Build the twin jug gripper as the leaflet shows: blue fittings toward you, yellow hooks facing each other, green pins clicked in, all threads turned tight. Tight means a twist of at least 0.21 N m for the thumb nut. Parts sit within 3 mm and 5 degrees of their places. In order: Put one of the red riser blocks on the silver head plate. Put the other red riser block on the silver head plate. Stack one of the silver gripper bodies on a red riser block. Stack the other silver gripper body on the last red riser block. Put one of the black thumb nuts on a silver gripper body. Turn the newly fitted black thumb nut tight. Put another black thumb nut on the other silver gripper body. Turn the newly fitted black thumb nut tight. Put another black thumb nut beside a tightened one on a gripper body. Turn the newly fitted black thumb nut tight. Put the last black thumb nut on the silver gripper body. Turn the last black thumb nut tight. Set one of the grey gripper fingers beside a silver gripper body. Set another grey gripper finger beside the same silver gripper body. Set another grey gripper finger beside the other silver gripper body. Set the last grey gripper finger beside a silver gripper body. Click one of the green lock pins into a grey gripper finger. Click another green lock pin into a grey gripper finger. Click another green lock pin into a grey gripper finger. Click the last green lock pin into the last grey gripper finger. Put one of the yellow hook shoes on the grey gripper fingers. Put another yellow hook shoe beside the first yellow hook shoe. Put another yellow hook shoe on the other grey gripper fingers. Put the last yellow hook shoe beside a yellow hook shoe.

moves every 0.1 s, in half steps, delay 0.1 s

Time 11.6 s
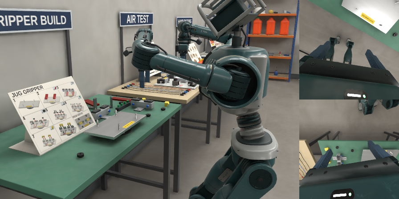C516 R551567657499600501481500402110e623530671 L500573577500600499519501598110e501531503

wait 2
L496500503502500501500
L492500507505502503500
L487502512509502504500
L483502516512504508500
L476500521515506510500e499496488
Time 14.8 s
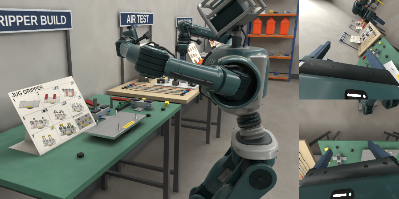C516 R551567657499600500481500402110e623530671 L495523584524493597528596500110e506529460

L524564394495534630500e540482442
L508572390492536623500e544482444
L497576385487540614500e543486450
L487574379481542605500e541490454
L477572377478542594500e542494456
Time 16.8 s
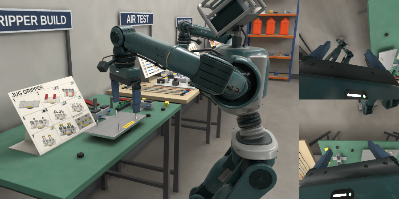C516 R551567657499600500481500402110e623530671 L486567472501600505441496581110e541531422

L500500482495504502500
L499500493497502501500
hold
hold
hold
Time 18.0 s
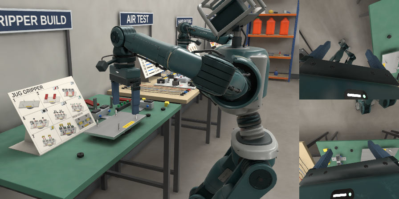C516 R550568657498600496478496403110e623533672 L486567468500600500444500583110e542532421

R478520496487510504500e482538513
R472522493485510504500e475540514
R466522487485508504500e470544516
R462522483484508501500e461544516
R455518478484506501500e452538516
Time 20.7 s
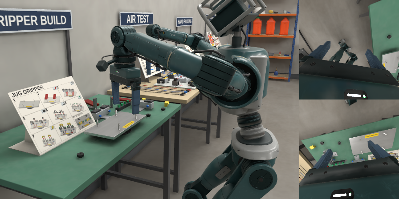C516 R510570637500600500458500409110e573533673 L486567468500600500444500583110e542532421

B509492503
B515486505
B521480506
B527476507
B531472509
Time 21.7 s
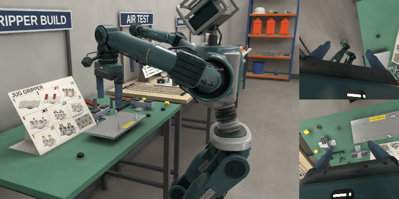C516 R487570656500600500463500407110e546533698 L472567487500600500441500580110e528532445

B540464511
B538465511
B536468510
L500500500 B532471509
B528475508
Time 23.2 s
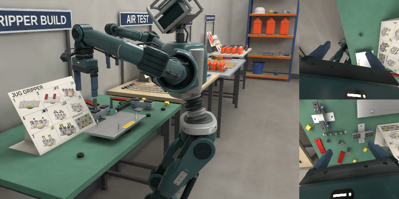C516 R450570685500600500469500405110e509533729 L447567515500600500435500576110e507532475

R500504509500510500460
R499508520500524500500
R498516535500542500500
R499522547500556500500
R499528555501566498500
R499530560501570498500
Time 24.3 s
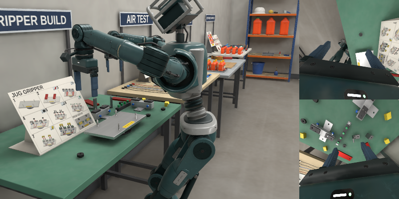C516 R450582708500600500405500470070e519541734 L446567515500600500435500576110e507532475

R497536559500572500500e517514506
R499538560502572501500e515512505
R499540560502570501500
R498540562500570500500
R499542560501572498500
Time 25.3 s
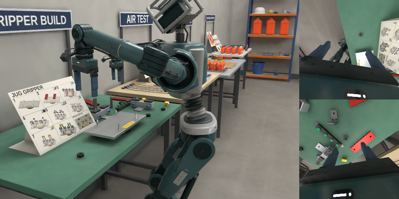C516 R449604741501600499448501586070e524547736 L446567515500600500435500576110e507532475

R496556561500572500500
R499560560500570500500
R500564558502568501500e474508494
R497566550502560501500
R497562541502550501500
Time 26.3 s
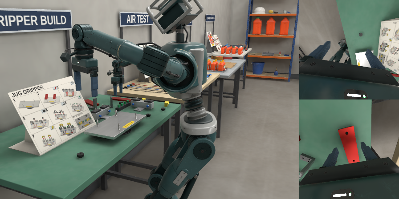C516 R449633764501600500540500592070e514554733 L446567515500600500435500576110e507532475

hold
hold
hold
hold
R507514499
R513526496
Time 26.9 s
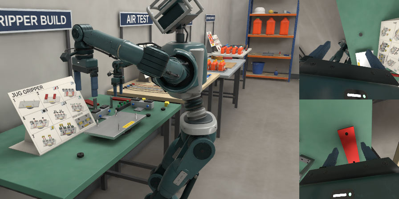C516 R449634764500600500539500592070e513555733 L446567515500600500435500576110e507532476

R511534496
R504532500
R500524500
R500516500
hold
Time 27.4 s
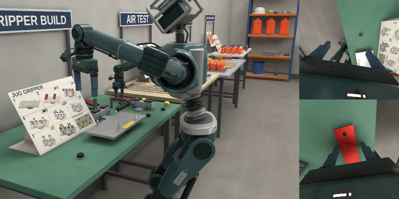C516 R451641763500600500539500592070e513557733 L446567515500600500435500576110e507532476

R500502500
hold
R500500500502500501460
R500500500500500500460
R502500501500500500460
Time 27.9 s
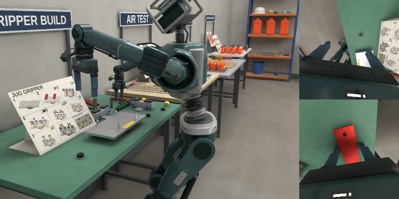C516 R451642763500600500539500592059e513558733 L446567515500600500435500576110e507532476

R500500500500500500460
R500500500500500500490
R500500500500500500490
R500500500500500500490
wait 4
R501484498500498500500
R504464493500494500500
R514444471500484500500
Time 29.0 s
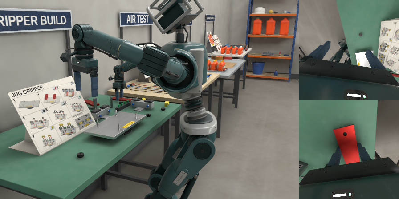C516 R451642763500600500539500592050e514557733 L446567515500600500435500576110e507532475

R527432446500470500500
R536436424500458500500
R539448408498450499500
R539460399498444499500
R537466395498440499500
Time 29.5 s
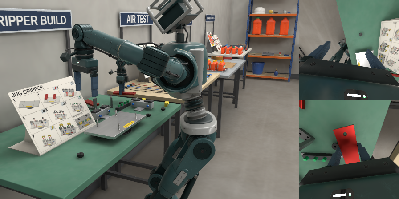C516 R458627748500600501510499599050e530552737 L447567515500600500435500576110e507532476

R535472394498440499500
R533476394500440500500
R530480390500438500500
R527482388499438497500
R524484389499438497500
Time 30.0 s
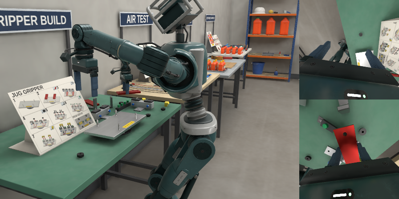C516 R466620720499600501457499590050e539553738 L446567515500600500435500576110e507532476

R522484388498438499500
R521486387498438499500e453484496 Le500500500
R516488387498438499500
R512490387498438499500
R512492387499438497500
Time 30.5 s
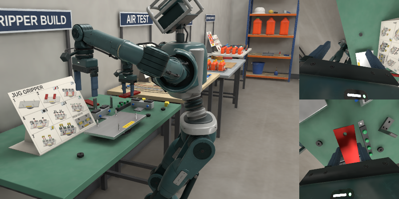C516 R471616690499600501415499552050e529550737 L446567515500600500435500576110e507532475

R507492387500438500500
R505492388500438500500e392478457
R502494389498438499500e391476445
R498494387498438499500e389480431
R496496388498438499500e395484420
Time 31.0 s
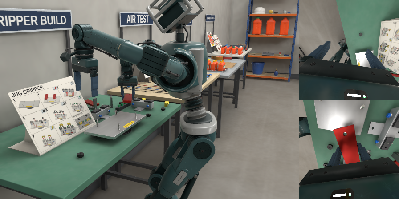C516 R473614660500600501400500497050e502545727 L446567515500600500435500576110e507532475

R491496388498438499500
R489498387497440501500
R485498387499440502500
R481500390499440502500
R480502392498442499500
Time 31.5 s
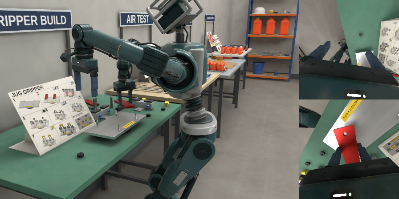C516 R470614630500600501418501443050e476543703 L446567515500600500435500576110e507532476

R480502402497448501500e460502406
R479504416497456501500
R479504434497464501500
R483506449500472500500
R488506467499482502500
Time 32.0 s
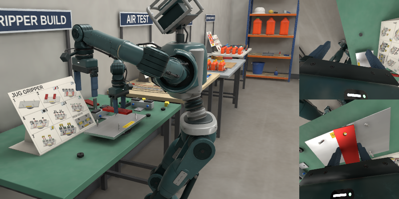C516 R466615607500600501449501414050e466545679 L446567515500600500435500576110e507532476

R492506480499490502500
hold
R498500499
hold
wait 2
R492500489
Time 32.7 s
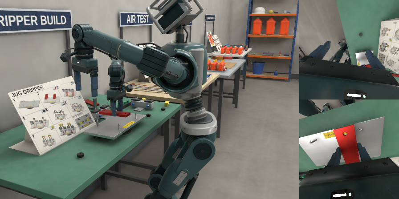C516 R464617600500600500459500409050e465546674 L446567515500600500435500576110e507532476

R482502478
R473508464501500503500
R471512461500502504500
R474516467
R482518478
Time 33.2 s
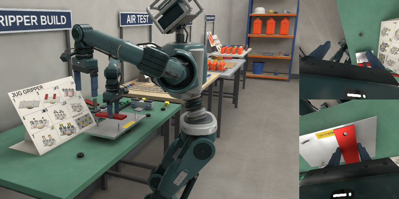C516 R460618595499600501459500409050e464548667 L446567515500600500435500576110e507532476

R492516489
R497512496
R498510499
R500508500
R500508500
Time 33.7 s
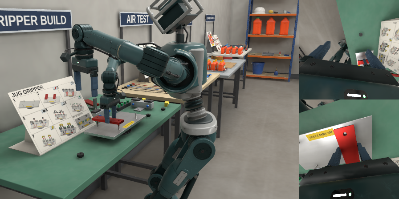C516 R456623591498600501459500409050e463550664 L446567515500600500435500576110e507532476

R502508501
hold
R500500500
hold
hold
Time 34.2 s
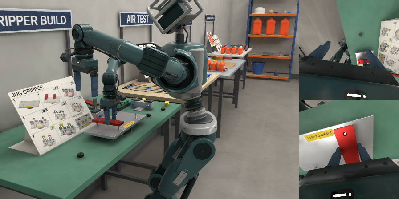C516 R456624591498600501459500409050e463551664 L446567515500600500435500576110e507532476

R500508500
R500518500
R500524500
R500524500
R500520500
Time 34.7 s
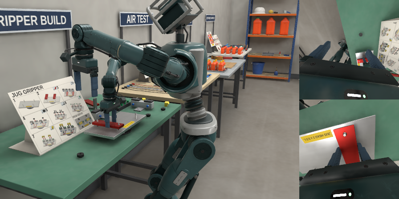C516 R456628591498600500459500409050e463553663 L446567515500600500435500576110e507532476

R500514500
R500510500
R500508500
hold
hold
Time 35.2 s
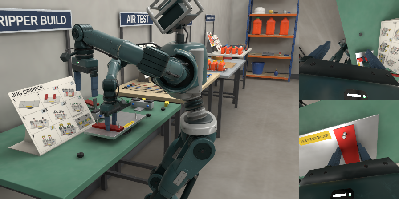C516 R456632591498600501459500409050e463555663 L447567515500600500435500576110e507532476

R499504502499500502512
hold
hold
hold
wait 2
R500484500
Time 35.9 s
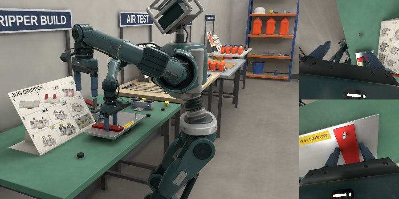C516 R456632591497600500459499409062e463556663 L446567515500600500435500576110e507532476

R499464502501502498508
R494440513499510497500
R489430530499522497500
R478444563497542496500
R467466589496560494500
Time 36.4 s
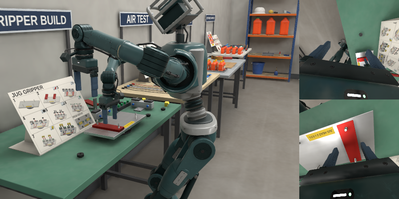C516 R455623593498600500454499411070e464550667 L446567515500600500435500576110e507532476

R459480600495570493500e523482597
R461486601495572493500e529490595
R461490601494572495500e536494594
R458494602494574495500e539502587
R456496601493574496500e546504583
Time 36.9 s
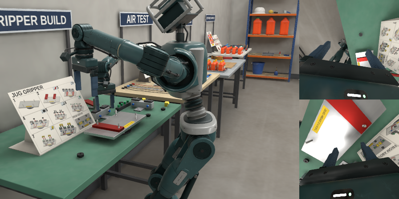C516 R446615617502600495413499451070e470546693 L446567515500600500435500576110e507532475

R456496601494572499500e547500575
R458498602494572499500
R455498603494572499500
R454502605493572501500
R455502603494572504500
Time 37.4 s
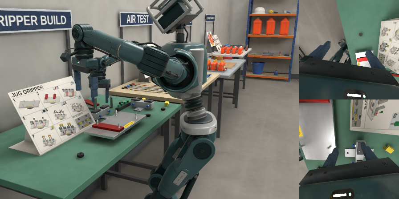C516 R434614647497599487403500524070e483547712 L447567515500600500435500576110e507532475

R454504605494574504500
R454506605493574505500
R453506606495572506500
R453506606496572507500e526498520
R453508606498572508500
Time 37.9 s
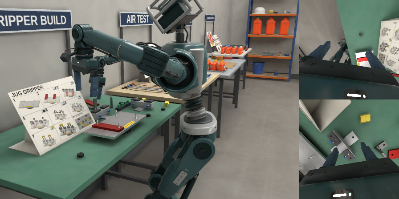C516 R422615676483598486439500580070e495549723 L446567515500600500435500576110e507532475

R455510607498572508500
R457514608499572506500
R456516610501574507500
R455518607503572508500
R457522608503572508500
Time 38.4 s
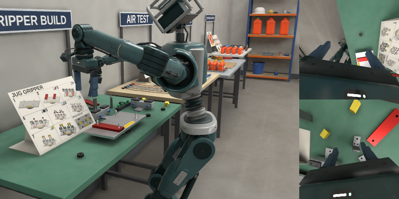C516 R410618705471596501503500600070e497550725 L447567515500600500435500576110e507532475

R458526606503570508500
R462532602505568507500
R466536590506560505500
R471538575504550504500
R479540555504536504500
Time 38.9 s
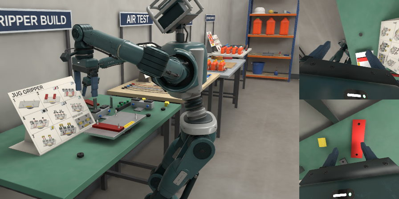C516 R400625732472593522561500579070e489556718 L446567515500600500435500576110e507532475

R487538534504524502500
R492530516502512501500
R496520504502504501500
R497510501
hold
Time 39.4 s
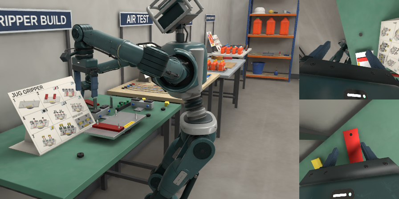C516 R397633741475592529576500565070e482562710 L446567515500600500435500576110e507532475

hold
hold
hold
R509500504
R513498509
R513498511
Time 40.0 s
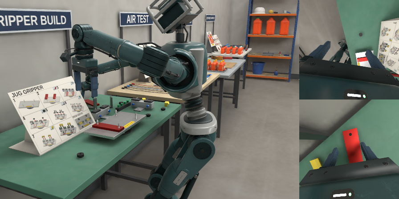C516 R398634742475592530576500565070e482563711 L446567515500600500435500576110e507532475

R508500506
hold
R502500501
hold
hold
hold
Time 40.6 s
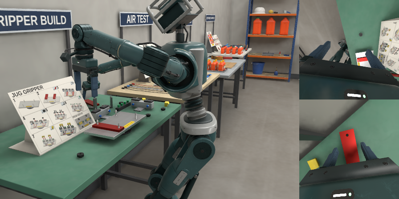C516 R400634743475592530576500565070e485562713 L446567515500600500435500576110e507532475

R500514500
R500526500
R500532500
R500528500
R500520500
R500512500
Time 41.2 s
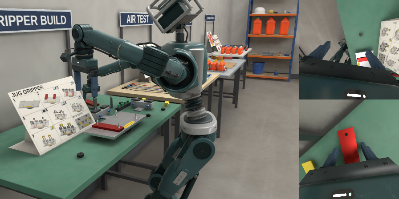C516 R400639743475592530576500565070e483565711 L446567515500600500435500576110e507532475

R500506500
R500502500
hold
R500500500500500500460
R500500500500500500460
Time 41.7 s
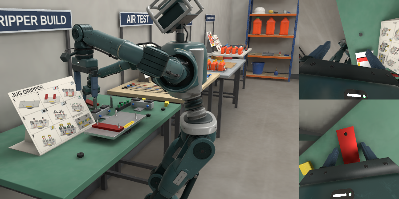C516 R399641743475592530576500566070e483566710 L446567515500600500435500576110e507532475

R500500500500500500460
R500500500500500500460
R500500500500500500460
R500500500500500500490
R500500500500500500490
R500500500500500500490
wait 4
R500484500
R501464498500498500500
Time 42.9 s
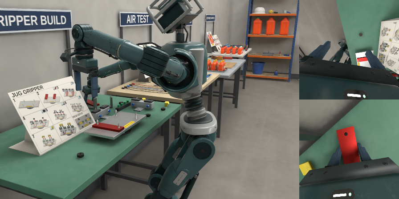C516 R399641743475592530576500566050e483566710 L446567515500600500435500576110e507532475

R508438488499488502500
R518422473499476502500e546440556
R530422453500456500500
R542434434500438500500
R548448426500430500500
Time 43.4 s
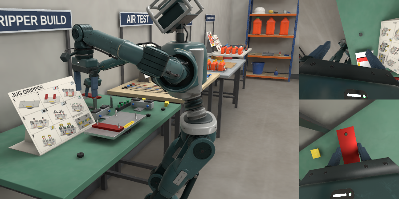C516 R403626738469592525563500578050e492555721 L446567515500600500435500576110e507532475

R550458422497428501500
R550466422497428501500
R550472422500428500500
R553476421500426500500
R553480421499426502500
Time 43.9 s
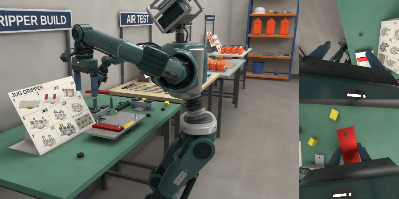C516 R416616718461592502503499600050e510551732 L446567515500600500435500576110e507532475

R555484422497428501500
R556486423498428499500e523494507 Le500502500
R557488421500426500500
R556486423499426502500
R558490424500428500500
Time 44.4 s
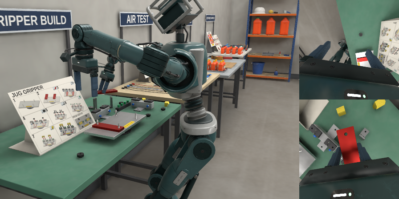C516 R431613697468592477441500581050e518550735 L446567515500600500435500576110e507532475

R557492426498428499500
R560494425498428499500
R561494428499428502500
R560496429499428502500
R559498431498428499500e471496490
